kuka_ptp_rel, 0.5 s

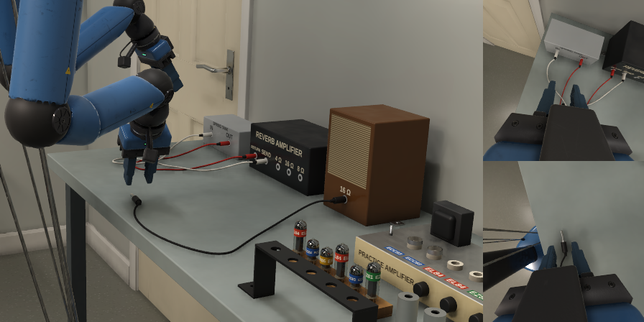R joints -34 -21 117 20 -79 -51, 277 12 922, 5 45 -89, 100 -10 1, 32. L joints 20 -3 122 6 -87 -10, 494 341 1047, 54 8 -84, 15 -99 0, 32. Torso joints 811. Base. Camera -308 -1471 1392, 47 84 -26, 88 -48 4

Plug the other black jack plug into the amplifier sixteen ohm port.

R: PTP_REL {A1 -0.14, A2 0.42, A3 -3.04, A4 0.44, A5 2.18, A6 -0.83}
